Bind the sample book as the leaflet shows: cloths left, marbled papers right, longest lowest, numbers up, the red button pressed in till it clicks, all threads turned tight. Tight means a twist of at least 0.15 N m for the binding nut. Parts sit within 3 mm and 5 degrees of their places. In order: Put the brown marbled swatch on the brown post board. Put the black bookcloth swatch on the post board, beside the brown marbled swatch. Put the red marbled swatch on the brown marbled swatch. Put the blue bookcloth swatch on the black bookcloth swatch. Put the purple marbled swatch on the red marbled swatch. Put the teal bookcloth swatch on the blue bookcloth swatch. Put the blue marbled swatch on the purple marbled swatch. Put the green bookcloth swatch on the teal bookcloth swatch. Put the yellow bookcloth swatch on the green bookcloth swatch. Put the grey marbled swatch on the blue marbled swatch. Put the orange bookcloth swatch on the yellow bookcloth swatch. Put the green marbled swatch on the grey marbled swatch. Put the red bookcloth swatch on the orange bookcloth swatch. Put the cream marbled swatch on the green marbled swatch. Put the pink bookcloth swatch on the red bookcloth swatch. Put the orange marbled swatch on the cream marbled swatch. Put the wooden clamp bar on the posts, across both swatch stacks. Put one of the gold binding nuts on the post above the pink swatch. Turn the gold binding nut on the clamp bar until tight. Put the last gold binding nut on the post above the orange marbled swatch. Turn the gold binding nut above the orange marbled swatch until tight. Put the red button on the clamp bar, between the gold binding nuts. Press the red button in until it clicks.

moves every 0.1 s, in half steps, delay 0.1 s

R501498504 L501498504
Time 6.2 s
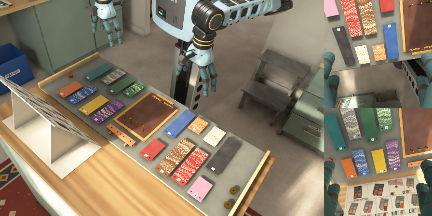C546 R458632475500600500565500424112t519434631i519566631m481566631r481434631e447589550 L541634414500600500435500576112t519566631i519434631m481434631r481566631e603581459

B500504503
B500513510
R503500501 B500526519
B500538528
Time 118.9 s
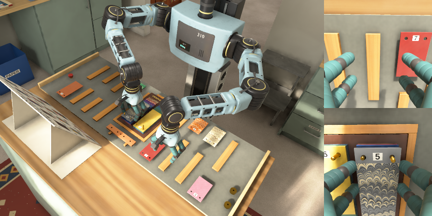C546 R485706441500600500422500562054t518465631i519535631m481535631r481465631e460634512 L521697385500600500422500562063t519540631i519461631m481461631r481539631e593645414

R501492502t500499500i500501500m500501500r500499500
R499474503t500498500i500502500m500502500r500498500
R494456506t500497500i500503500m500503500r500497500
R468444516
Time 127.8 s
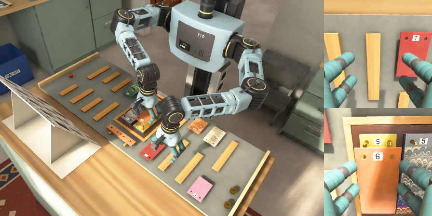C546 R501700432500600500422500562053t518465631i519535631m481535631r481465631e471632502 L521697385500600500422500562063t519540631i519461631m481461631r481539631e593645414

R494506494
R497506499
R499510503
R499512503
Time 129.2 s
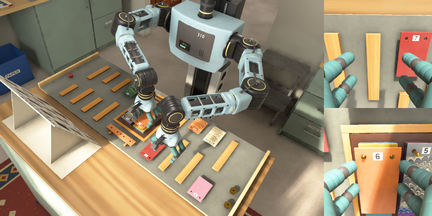C546 R499703430500600500422500562053t518465631i519535631m481535631r481465631e472635501 L521697385500600500422500562063t519540631i519461631m481461631r481539631e593645414

R501518504
R499518503t500506500i500490499m500490499r500510499
Rt500502500i500497500m500497500r500503500
Rt500499500i500501500m500501500r500499500
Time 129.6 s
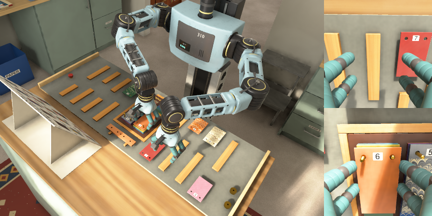C546 R499706430500600500422500562054t518465631i519535631m481535631r481465631e472636500 L521697385500600500422500562063t519540631i519461631m481461631r481539631e593645414

R499498503t500497500i500503500m500503500r500497500
R499492503t500499500i500501500m500501500r500499500
R499472506t500498500i500502500m500502500r500498500
R498452511t500497500i500503500m500503500r500497500
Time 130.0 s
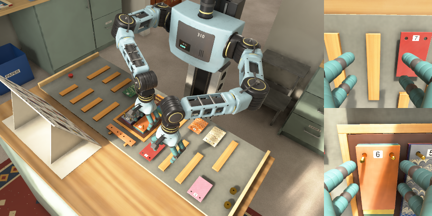C546 R499706430500600500422500562058t518463631i519537631m481537631r481463631e472636500 L521697385500600500422500562063t519540631i519461631m481461631r481539631e593645414

R488442539e474460529
R476446573
R464464605
R455482625
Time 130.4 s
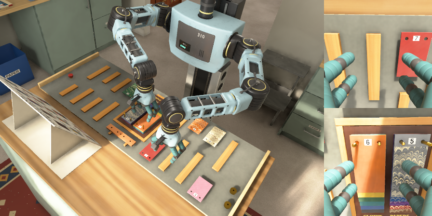C546 R497697437500600499422500562063t518460631i519540631m481540631r481461631e468631505 L521697385500600501422500562063t519540631i519461631m481461631r481539631e593645414

R454496633
R452500634
R455504632e443492609
R458506626
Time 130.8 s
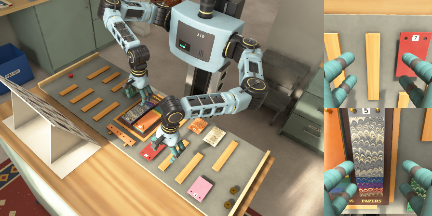C546 R490696458500600499422501562063t518460631i519540631m481540631r481460631e455627523 L521697385500600501422500562063t519540631i519461631m481461631r481539631e593645414

R464512612
R468520597
R473526580
R478528562
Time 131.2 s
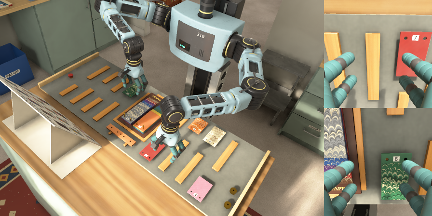C546 R484698476500600499422501562063t518460631i519540631m481540631r481460631e448627541 L521697386500600500422500562063t519540631i519461631m481461631r481539631e593645414

R486524545
R491518530
R497510517
R498504508
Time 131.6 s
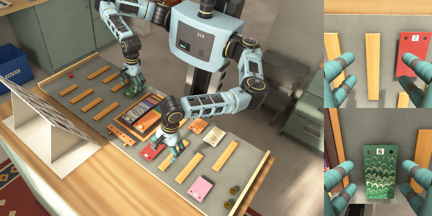C546 R481702483500600500422500562063t518460631i519540631m481540631r481460631e446630549 L521697385500600500422500562063t519540631i519461631m481461631r481539631e592645414

R501500504
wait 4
R503500501
hold
hold
hold
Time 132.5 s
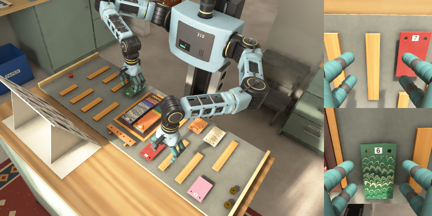C546 R481702484500600500422500562063t518460631i519540631m481540631r481460631e446631550 L521697385500600500422500562063t519540631i519461631m481461631r481539631e592645414

R502510503 L484498515
R502522503 L467500529
R502536506 L449504546
R501542504 L442512550
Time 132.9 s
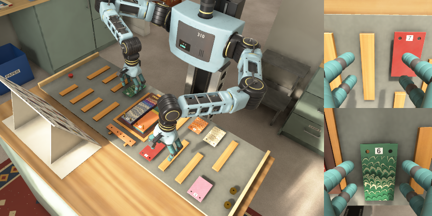C546 R481705484500600500422500562063t518460631i519540631m481540631r481460631e445631549 L518697388500600500422500562063t519540631i519461631m481461631r481539631e591645414

R501538504 L445522548
R502528503t500505500i500495500m500495500r500505500e501506490 L456528539
R502516503 L473526528
R503506501t500505500i500495500m500495500r500505500 L483520518
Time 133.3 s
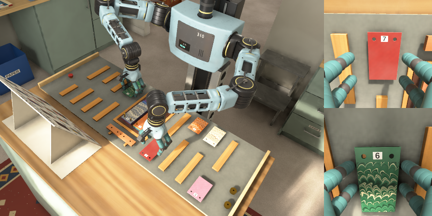C546 R481711485500600500422500562059t518463631i519538631m481538631r481462631e445634548 L509700395500600500422500562063t519540631i519461631m481461631r481539631e584646416

Rt500501500i500499500m500499500r500501500
Rt500504499i500493499m500493499r500506499
Rt500507499i500488499m500488499r500511499
R500496500t500508499i500485498m500485498r500514498 L501500502
R501478502
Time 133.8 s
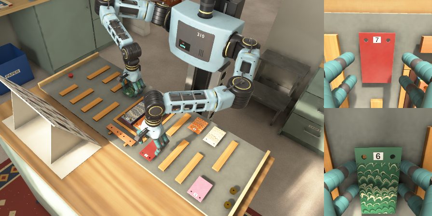C546 R481711484500600500422500562054t518466631i519536631m481536631r481465631e445633548 L507702397500600500422500562063t519540631i519461631m481461631r481539631e582647417

R501454497m500487498
R505426482t500508499i500487498
R510414457
R516432422
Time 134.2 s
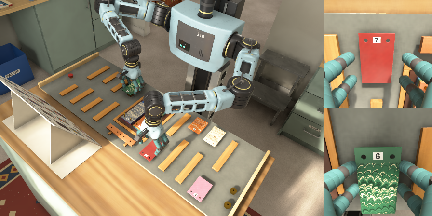C546 R481705484500600500422500562053t518466631i519535631m481535631r481466631e445631549 L507703397500600500422500562063t519540631i519461631m481461631r481539631e582647417

R521460393e531476398
R524486376
R523496375
R522502388
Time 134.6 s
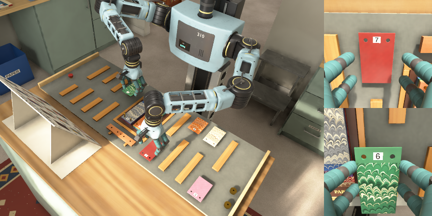C546 R484696468500600501422500562053t518466631i519535631m481535631r481466631e449627535 L507703397500600500422500562063t519540631i519461631m481461631r481539631e582647417

R520504403
R516510422
R512514437
R506516455
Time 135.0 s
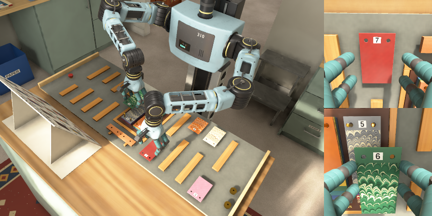C546 R487697451500600501422499562053t518466631i519535631m481535631r481466631e456629519 L507703397500600500422500562063t519540631i519461631m481461631r481539631e582647417

R505514471
hold
R501504494
hold
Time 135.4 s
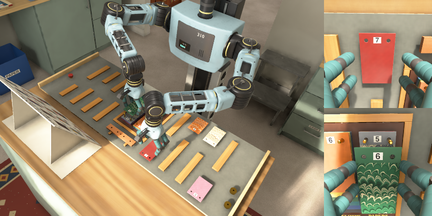C546 R487699444500600501422500562053t518466631i519535631m481535631r481466631e459631514 L507703397500600500422500562063t519540631i519461631m481461631r481539631e582647417

hold
hold
R495498496 L500510500
R488498489 L501522497
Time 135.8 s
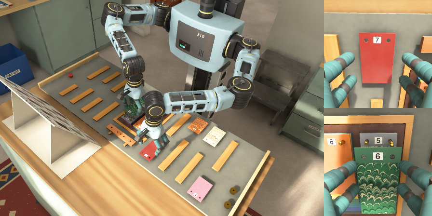C546 R487700444500600500422500562053t518466631i519535631m481535631r481466631e460631514 L507703397500600500422500562063t519540631i519461631m481461631r481539631e582647417

R487502487 L501534497
R491504489 L502540499
R497506495 L501536502
R499506498 L502528503t500495500i500505500m500505500r500495500
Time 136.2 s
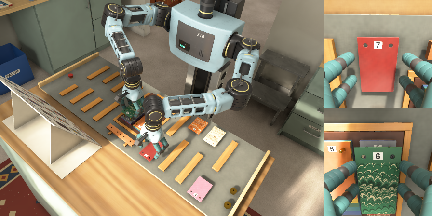C546 R485700441500600500422500562053t518466631i519535631m481535631r481466631e460632513 L507708396500600501422500562063t519540631i519461631m481461631r481539631e581649417

R501510502 L502516503
R499512503 L501506502t500495500i500505500m500505500r500495500
R499510503 Lt500499500i500502500m500502500r500498500
R499506503 Lt500496499i500507499m500507499r500493499
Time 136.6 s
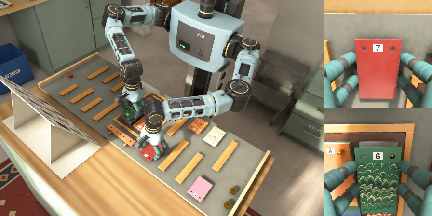C546 R485702441500600500422500562053t518466631i519535631m481535631r481466631e460633512 L507711396500600500422500562056t519536631i519464631m481464631r481536631e581651417

Lt500492499i500512498m500512498r500488498
R501500502 L501498502t500491499i500514498m500514498r500486498
Re505492497 L501486502r500487498
L501470502
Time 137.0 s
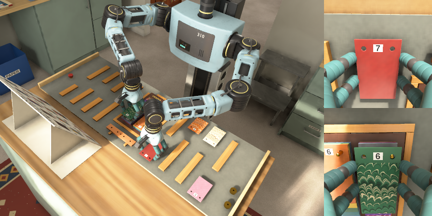C546 R485703441500600500422500562053t518466631i519535631m481535631r481466631e460633512 L507711396500600500422500562053t519534631i519465631m481465631r481535631e581651417

L501454502
L501446502
L502448503
L499456503
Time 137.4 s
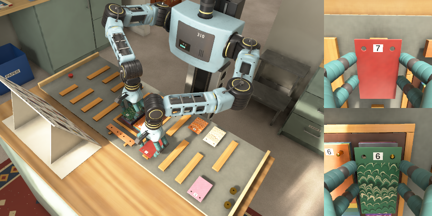C546 R485702441500600500422500562053t518466631i519535631m481535631r481466631e461632512 L507704396500600500422500562053t519534631i519465631m481465631r481535631e582649417

L501472504
hold
L501494502
hold
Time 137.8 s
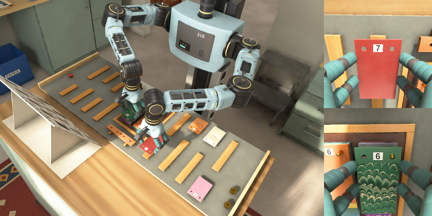C546 R485702441500600500422500562053t518466631i519535631m481535631r481466631e461632512 L507700396500600500422500562053t519534631i519465631m481465631r481535631e581646417

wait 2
R501500502
R501504502
R501508502
R501512502
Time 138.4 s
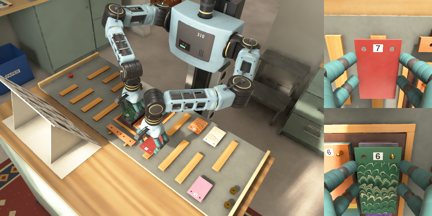C546 R485703441500600500422500562053t518466631i519535631m481535631r481466631e461632512 L507700396500600500422500562053t519534631i519465631m481465631r481535631e581646417

R499512503
R499512503t500506500i500490499m500490499r500509499
Rt500502500i500497500m500497500r500503500
R502502503t500499500i500501500m500501500r500499500
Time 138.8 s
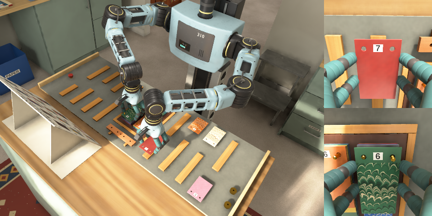C546 R485705441500600500422500562054t518465631i519535631m481535631r481465631e461633512 L507700396500600500422500562053t519534631i519465631m481465631r481535631e581646417

R502498503t500497500i500503500m500503500r500497500
R501492502t500497500i500503500m500503500r500497500
R499472503
R493454504t500498500r500498500 L502498506
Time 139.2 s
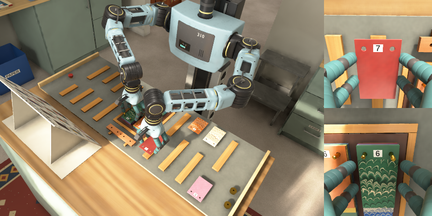C546 R485705441500600500422500562059t518462631i519538631m481538631r481463631e461633512 L507700396500600500422500562053t519534631i519465631m481465631r481535631e581646417

R460446516 L498496523
R424452531 L494494545
R392470542 L487490578
R376486548e460500562 L481488603
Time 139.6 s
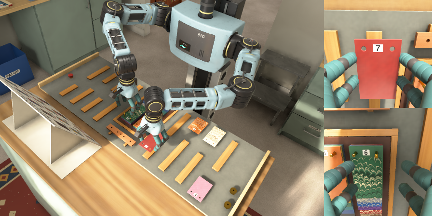C546 R478697444500600500422500562062t518461631i519539631m481539631r481461631e458630516 L507699400500600500422500562053t519534631i519465631m481465631r481535631e582646417

R373498550 L481488613
R376500548 L483488612
R388500545 L485492601
R403496538 L487496590
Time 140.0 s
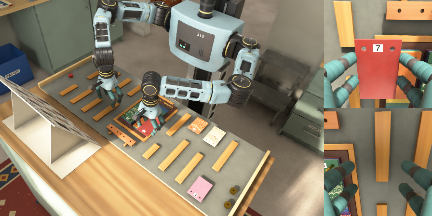C546 R457696452501600500422501562062t518461631i519539631m481539631r481461631e451631527 L504697418500600500422500562053t519534631i519465631m481465631r481535631e581646417

R420492531 L489504574
R437490525 L492510560
R455490520 L494512542
R470492513 L497510528
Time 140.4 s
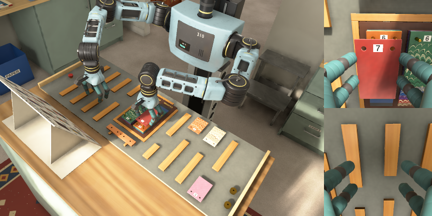C546 R443695457501600500422501562062t518461631i519539631m481539631r481461631e449633533 L502698430500600500422500562053t519534631i519465631m481465631r481535631e578646418

R484494508
hold
hold
hold
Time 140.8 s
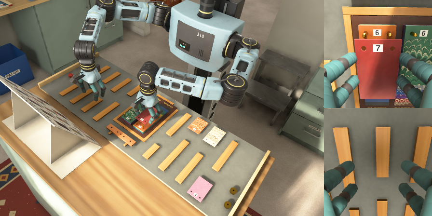C546 R440694458500600500422500562062t518461631i519539631m481539631r481461631e448633535 L501699433500600500422500562053t519534631i519465631m481465631r481535631e577647419

hold
hold
hold
R504498499
Re504494492
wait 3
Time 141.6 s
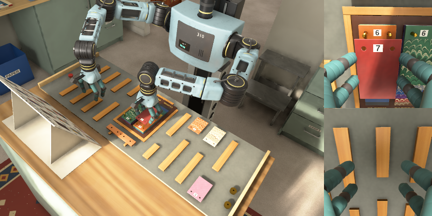C546 R440694458500600500422500562062t518461631i519539631m481539631r481461631e448632534 L501699433500600500422500562053t519534631i519465631m481465631r481535631e577647419

hold
L497500495
L491500487
L490502485
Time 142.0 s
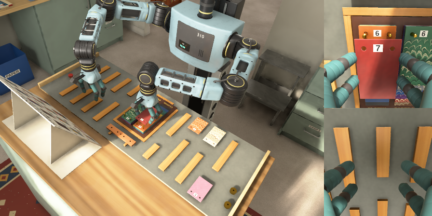C546 R440694458500600500422500562062t518461631i519539631m481539631r481461631e448632534 L501699432500600500422500562053t519534631i519465631m481465631r481535631e577647419

L494506487
L498508494
L501508497
L500510500
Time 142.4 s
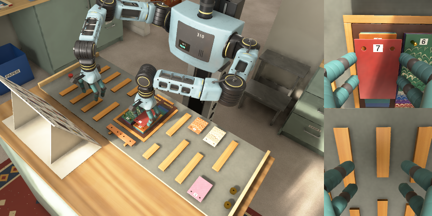C546 R440694458500600500422500562062t518461631i519539631m481539631r481461631e448632534 L499700430500600500422500562053t519534631i519465631m481465631r481535631e575647419

L501514502
hold
hold
hold
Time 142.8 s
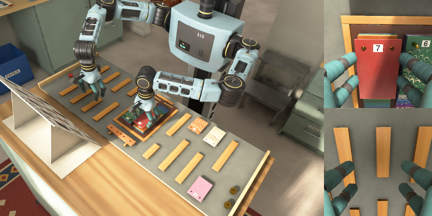C546 R440694458500600500422500562062t518461631i519539631m481539631r481461631e448632534 L499702430500600500422500562053t519534631i519465631m481465631r481535631e575648419

hold
L503502501
L504504499
L504508499
L503510501
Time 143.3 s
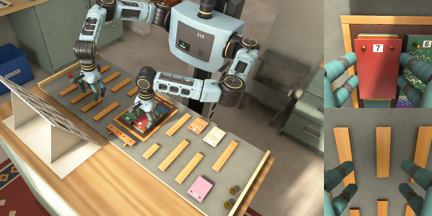C546 R440694458500600500422500562062t518461631i519539631m481539631r481461631e448632534 L499703430500600500422500562053t519534631i519465631m481465631r481535631e575648419

L503514501
L501514502t500494500i500510499m500510499r500491499
Lt500498500i500503500m500503500r500497500
L503502501t500501500i500499500m500499500r500501500
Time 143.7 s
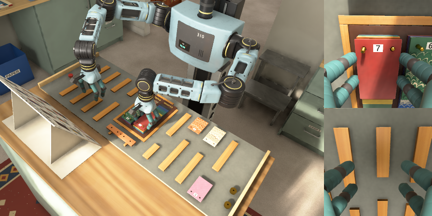C546 R440694458500600500422500562062t518461631i519539631m481539631r481461631e448632534 L499705430500600500422500562054t519535631i519465631m481465631r481535631e575649419

L503496501t500503500i500497500m500497500r500503500
L503492501t500501500i500499500m500499500r500501500
L503476501t500502500i500498500m500498500r500502500
L509458499t500503500i500497500m500497500r500503500
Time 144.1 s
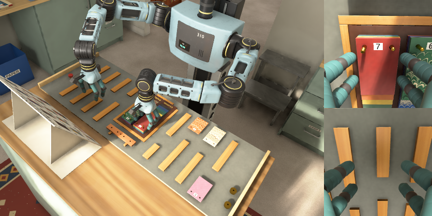C546 R440694458500600500422500562062t518461631i519539631m481539631r481461631e448632534 L499705430500600500422500562058t519537631i519463631m481463631r481537631e575649419

L537446495
L570450490
L604466484
L624482481
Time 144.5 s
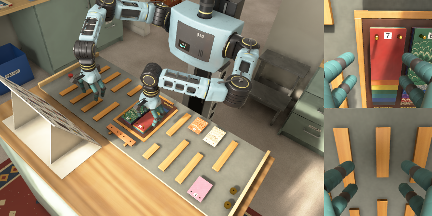C546 R440694458500600500422500562062t518461631i519539631m481539631r481461631e448632534 L506697429500600500422500562063t519540631i519460631m481460631r481539631e580646417

L633496480
L634500479e625498490
L634502479e629498499
L634502479e631498510
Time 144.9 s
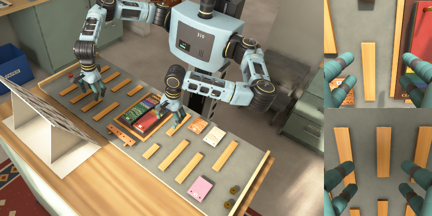C546 R440694458500600500422500562062t518461631i519539631m481539631r481461631e448632534 L527696425499600500422499562063t519540631i519460631m481460631r481539631e600646413

L635502480e631500521
L634502482
L627504482
L619508484
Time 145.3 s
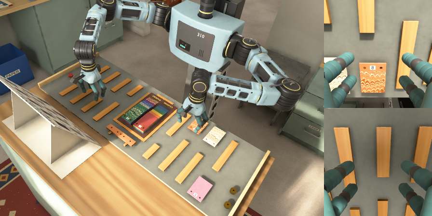C546 R440694458500600500422500562062t518461631i519539631m481539631r481461631e448632534 L549696421499600500422499562063t519540631i519460631m481460631r481540631e623646415

L605514486
L591520488
L573524491
R499500503 L555526493
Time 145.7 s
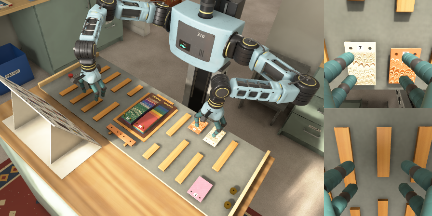C546 R441694458500600500422500562062t518461631i519539631m481539631r481461631e448632534 L566699418499600500422499562063t519540631i519460631m481460631r481540631e641646424

L539520494
L527516497
hold
L508504502
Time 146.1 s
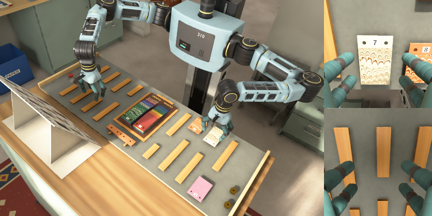C546 R440694458500600500422500562062t518461631i519539631m481539631r481461631e448632534 L573702417500600501422499562063t519540631i519460631m481460631r481540631e648647429

hold
hold
hold
L501508502
L503520501
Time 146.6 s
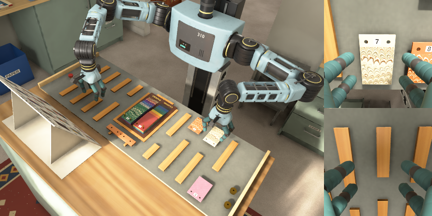C546 R440694458500600500422500562062t518461631i519539631m481539631r481461631e448632534 L573703417500600500422500562063t519540631i519460631m481460631r481540631e649647429

L503534501
L503540501
L502536503
L502528503t500495500i500505500m500505500r500495500
